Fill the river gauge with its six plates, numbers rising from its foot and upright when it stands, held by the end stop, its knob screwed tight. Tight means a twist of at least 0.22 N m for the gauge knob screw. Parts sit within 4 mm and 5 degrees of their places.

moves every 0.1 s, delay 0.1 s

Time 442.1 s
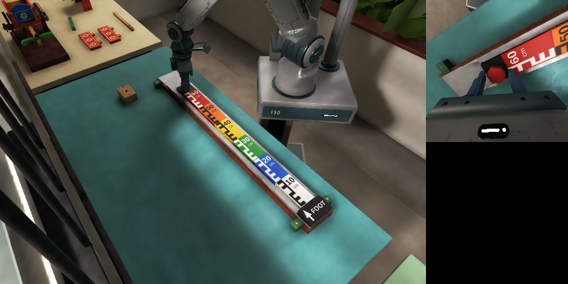C549 R467685483499600501545502411048e524564455

R500499500500445499500
R500500500500445499500
R500500500500445500500e501494521
R500500500500444500500
R500500500501444499500
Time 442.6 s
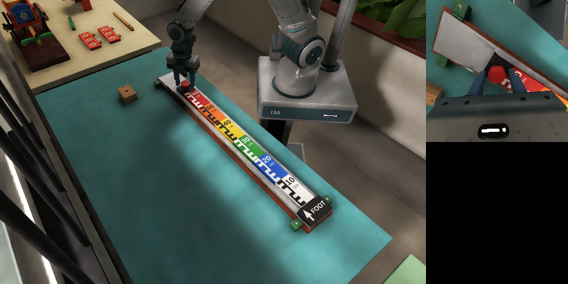C549 R467685483498600501600502494048e525561466

R500500500501445499500
R500499500500445499500
R501499500500445499500
R500500500500445500500
R500500500500444500500
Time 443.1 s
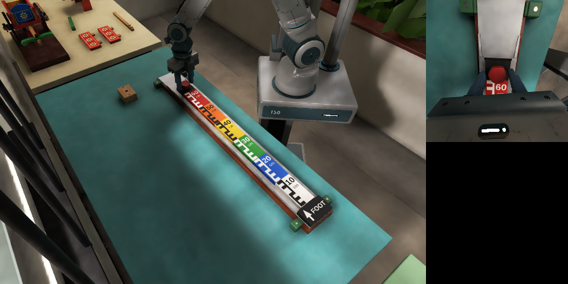C549 R467685483499600501555499583048e525560474

R500500500500444499500e501499518
R500500500501445499500
R500500500501445499500
R501500500500445499500
R500500500500445499500
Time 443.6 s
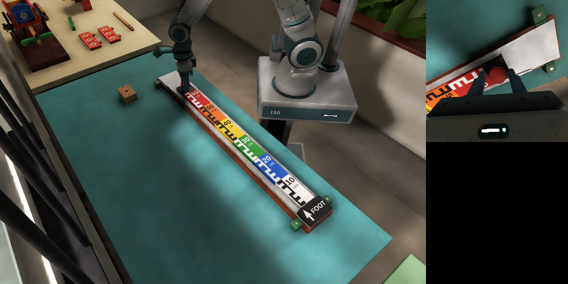C549 R467685482499600502455498589048e525560482

R500500500500444500500
R500500500500444500500
R500500500501445499500
R500500500501445499500e500502517
R500500500500444499500
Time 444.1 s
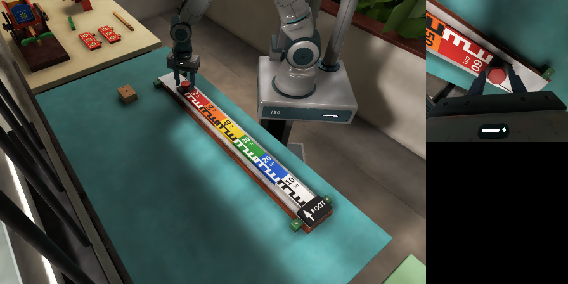C549 R467685483499600502400499506048e525560490

R501500501500444499500
R500500500500445500500
R500500499500445500500
R500500500500446499500
R500500500500463499500
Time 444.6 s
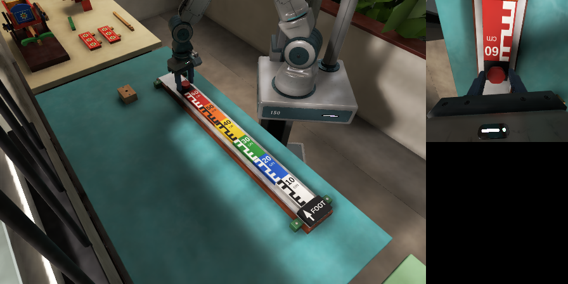C549 R468685483499600501445500417048e525562499

R500500500500486500500
hold
hold
R500500500500500500460
R500500500500500500460
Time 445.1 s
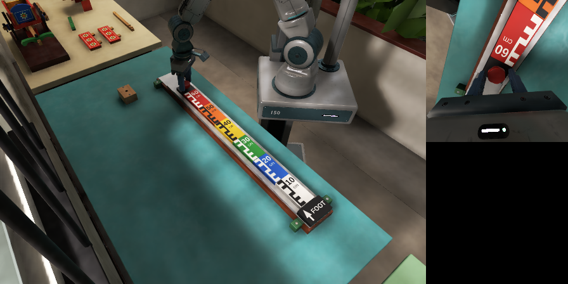C549 R468685483499600501465501406045e525562500

R499500499500500500490
R499500499500500500490
R499500499500502500490
R499500499500519501500
R499500499500541501500
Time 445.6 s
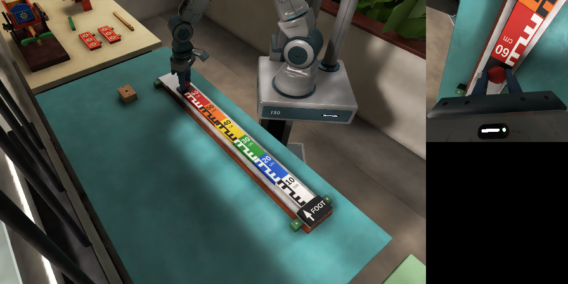C549 R468685483499600502455501411036e525562498

R499500499499553501500
R500500499499556501500
R500500499499556501500
R500500499500556502500e500497488
R500500499500556502500
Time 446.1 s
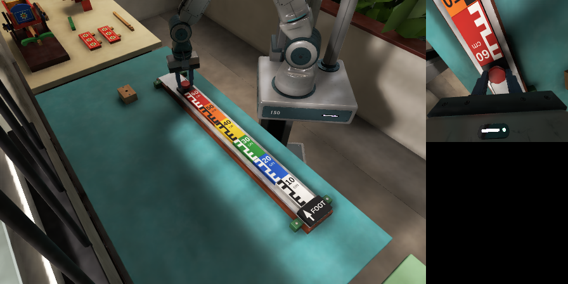C549 R468685483500600502400500492036e525560490

R500500499499556502500
R500500499499556502500
R500500499500556503500
R500500499500556502500
R500500499500556502500
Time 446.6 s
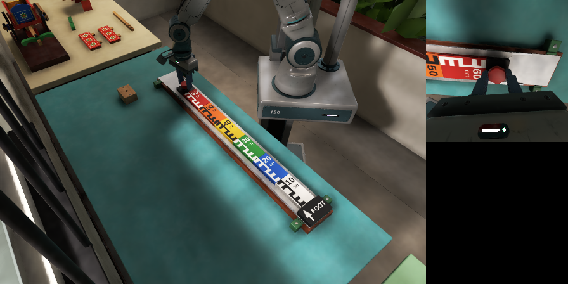C549 R468685483500600501443499582036e525560483

R500500499501556502500
R500500499501555501500
R500500499501555501500
R500500499501556501500
R500500499501556501500
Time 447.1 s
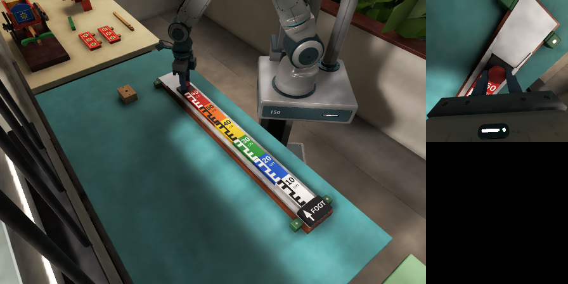C549 R468685483499600501543500590036e525560474

R500500499500556501500e500502486
R500500499500556500500
R500500499500556500500
R500500498500556501500
R500500498500555501500
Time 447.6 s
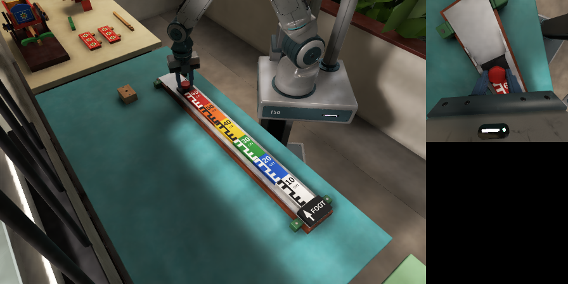C549 R468686483499600502600501507036e525561465

R500500498499555501500
R499500499499556502500e500504485
R499500499500556502500
R499500499500556502500
R499500499500556502500
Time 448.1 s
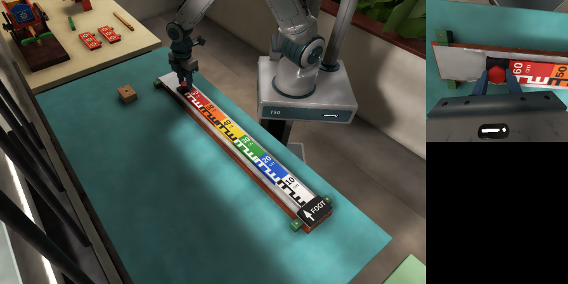C549 R468686483500600501557501418036e524564456

R499500499500556502500
R499500499501556502500e500508479
R499500499501554501500
R499500499501537501500
hold
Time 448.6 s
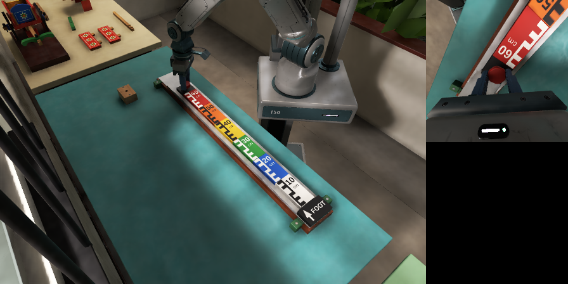C549 R468686483499600501467500406036e523568446

hold
R499500499501500500500
hold
R500500500500500500500
hold
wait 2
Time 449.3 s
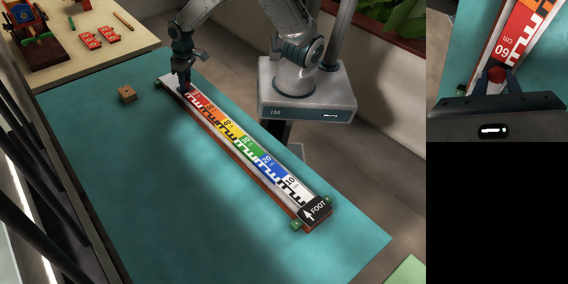C549 R468686483499600501464500407036e523569445

R500500499500499500514
R500500499500499500512
R500500500
R500500500501485500500
R500500500501463500500
R500500500501449499500
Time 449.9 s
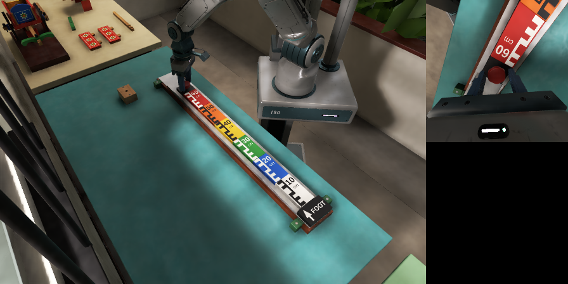C549 R468686482499600501481501402048e524567448

R500500501500445499500
R500500500500444500500
R500499500500445500500
R500499500501445499500
R500500500501444499500
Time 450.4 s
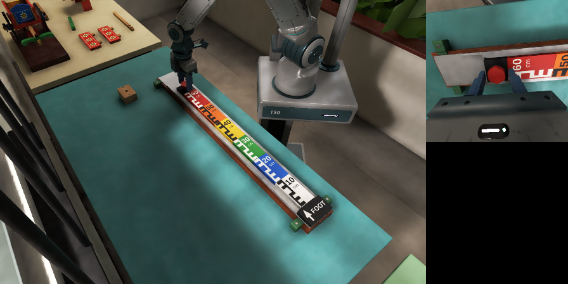C549 R468686483499600501574502433048e524563458

R500500500500444499500e501494523
R500500500500445499500
R500500500500445500500
R500500499500445500500
R500499500500445499500
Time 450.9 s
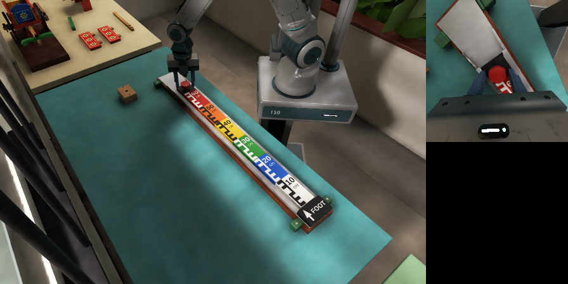C549 R467686483498600502595501531048e525561469

R500499500500444499500
R500500500500444499500
R501500500501445499500
R500500500501445499500
R500500500500445499500
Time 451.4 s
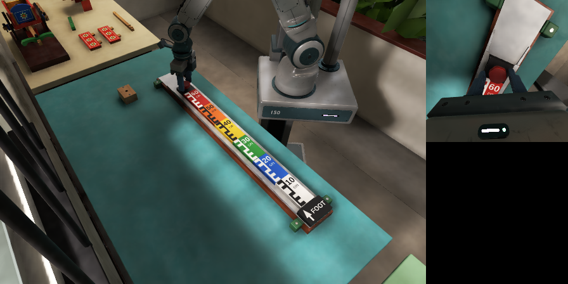C549 R468686483499600502521499598048e525560476

R500500500500445499500
R500500500500444500500e500499518
R500500500500444500500
R500500501500445499500
R500500500501445499500
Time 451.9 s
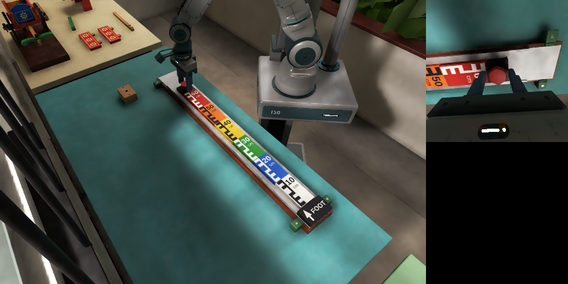C549 R467686483499600501425498567048e525560485

R500500500501444500500
R501500500500444499500
R501500500500445499500
R500500500500445499500
R500500500500445500500
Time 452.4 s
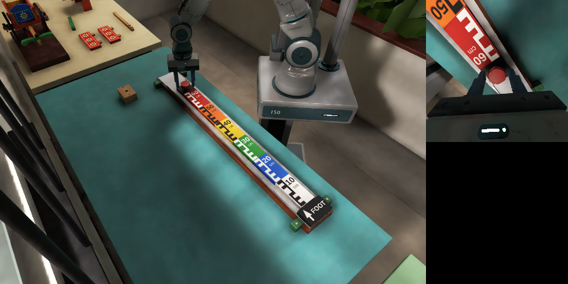C549 R468686483499600501405499469048e525560493

R499500500500445500500e500504519
R500500500501445499500
R500500500500459499500
R500500500500481500500
R500500500
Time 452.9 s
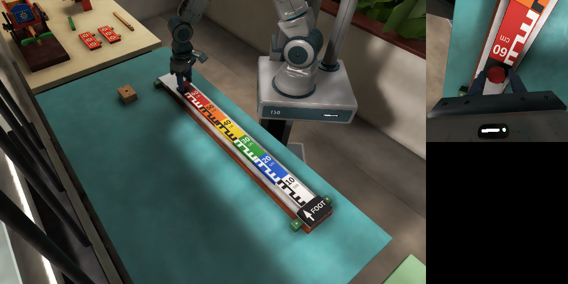C549 R467686483499600501464501407048e525562500

hold
R500500500500501500460
R500500500500500500460
R500500499500500500461
hold
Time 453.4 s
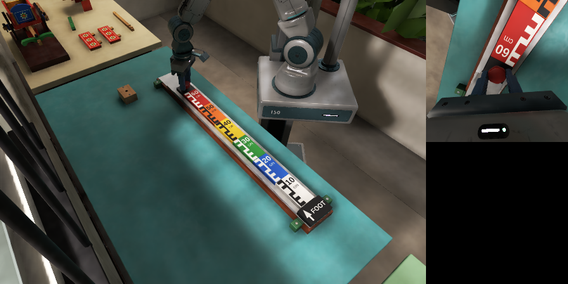C549 R468686483499600502465501406036e525562500

hold
R500500499499515500500
R500500499499537501500
R500500499499551501500
R500500499499555501500
R500500499499556502500
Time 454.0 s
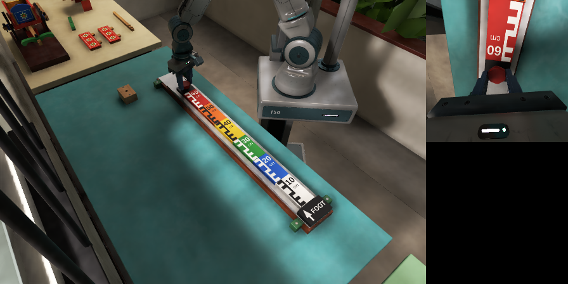C549 R468686483499600502420501439036e525561494

R500500499499556502500
R500500498499556502500
R500500498499556502500e502498488
R500500498500556503500
R499500499500556503500
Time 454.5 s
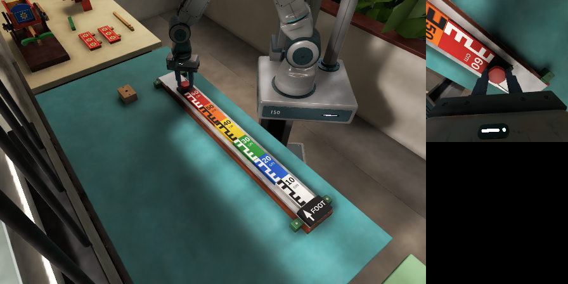C549 R468686483501600502408500539036e525560486

R499500499500556503500
R499500499500556502500
R499500499501556502500
R499500499501555502500
R499500499501555502500
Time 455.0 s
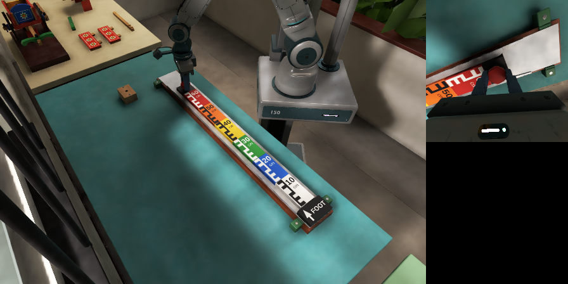C549 R468686483500600501487499599036e525560478

R499500499501556501500e501500486
R499500499501556501500
R499500499501556501500
R499500499500556501500
R499500499500556501500
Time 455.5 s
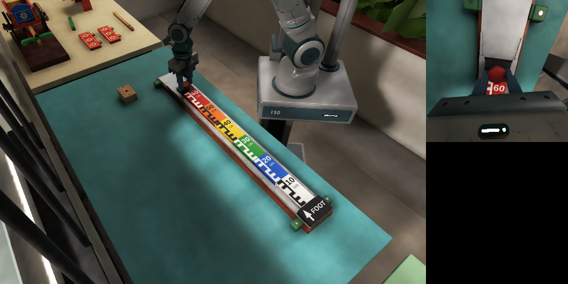C549 R468686483499600501579500561036e525561470

R499500499500556501500
R499500499500556501500
R499500499500555501500
R499500499499555502500e500503485
R499500499500556502500
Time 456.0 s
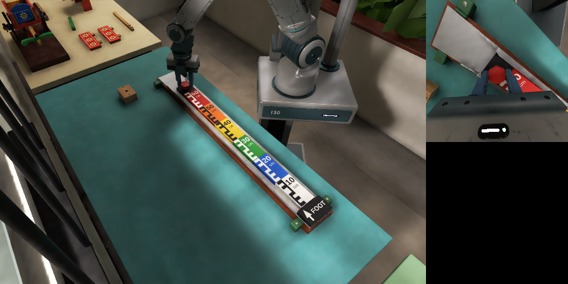C549 R468686483500600502593501463036e524563460

R499500499500556502500
R499500499500556502500
R499500499500556502500
R499500499501548502500e500506483
R499500499501537501500
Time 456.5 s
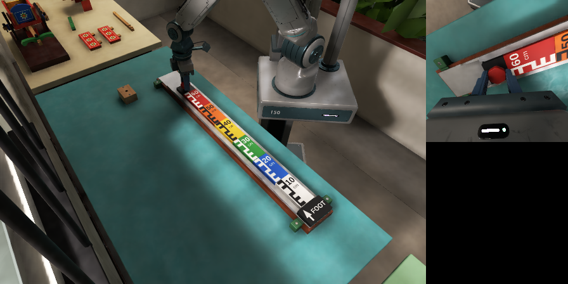C549 R468686483499600501515501401036e523566450

R499500499501527501500
R499500499501521501500
R499500499501517500500
R499500499500513500500
R500500499500509500500
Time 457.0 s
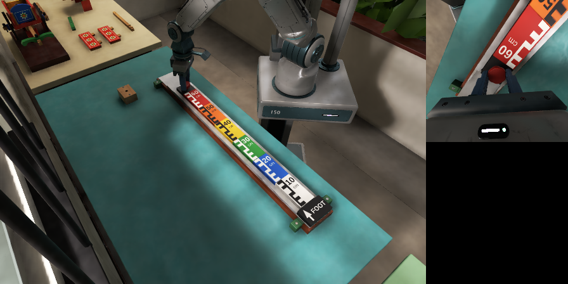C549 R468686483499600501474501403036e523569446

hold
hold
R500500500500500500500
hold
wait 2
R500500499500500500540
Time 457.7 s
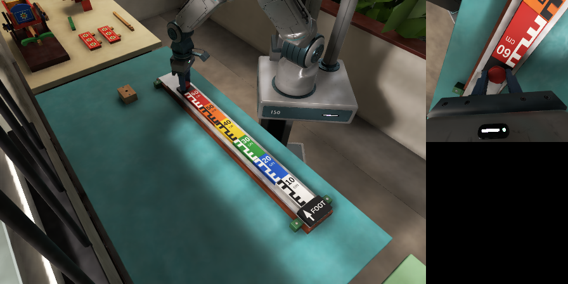C549 R468686483499600502470501405036e523569445

R500500499500500500540
R500500500500499500540
R500500501500499500515
R500500500500500500500
hold
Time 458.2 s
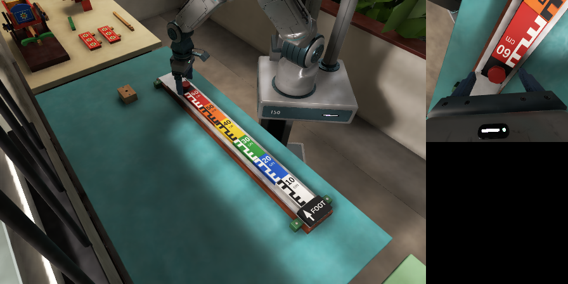C549 R467686483499600502470501404091e523569445

R500499500
R500490500500502500500
R500480499
R500471499500499502500
R499466500500495504500
R499469501500491506500
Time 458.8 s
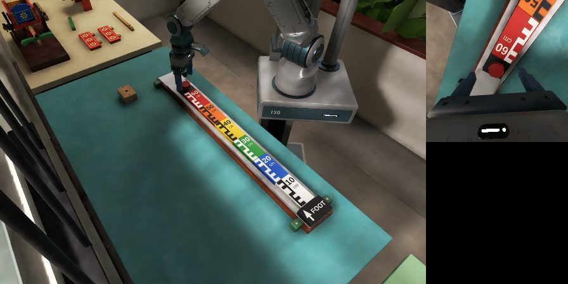C549 R467676483497600502470501404091e531563447

R498477500501488508500
R497481500502487510500
R497481500502486510500
R498481500503486510500
R498481500503486510500
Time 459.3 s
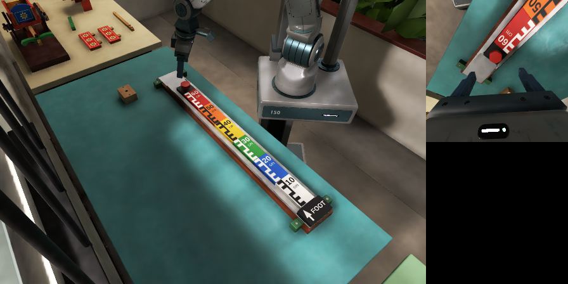C549 R466664483480598502493500400091e546554457

R498481500504487510500
R497481501504487510500
R497481500504487509500
R498482500505489508500
R499486500504492506500e518495539
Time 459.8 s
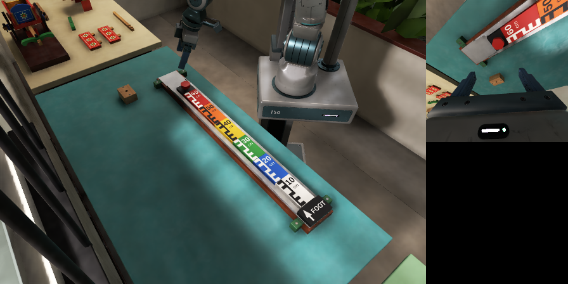C549 R465653483462593502517509402091e560548472

R499491499502495503500e511497541
R498493501501498502500e506499529
R499493500501498502500e506499514
R500493501e506499505
Re503500502
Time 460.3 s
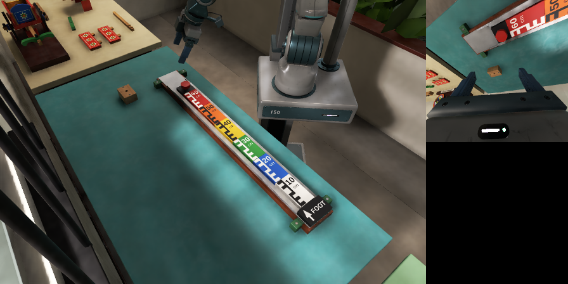C549 R464648483457590502524514404091e564548485

hold
hold
hold
hold
hold
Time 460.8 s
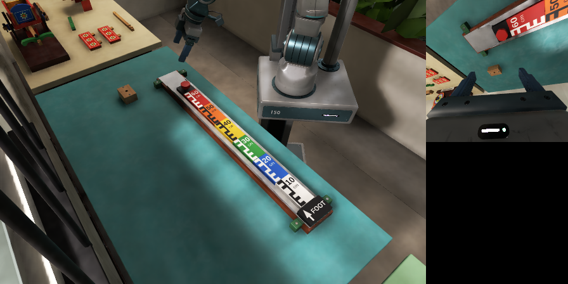C549 R464648483457590502524514404091e564548485

hold
hold
hold
hold
hold
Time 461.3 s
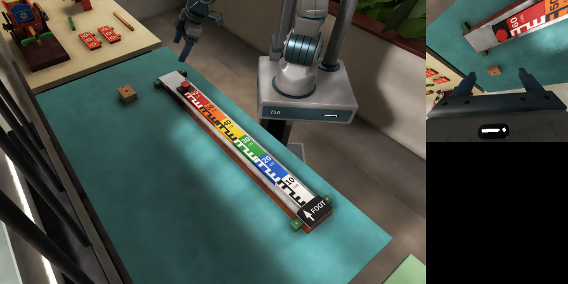C549 R464648483457590502524514404091e564548485

done
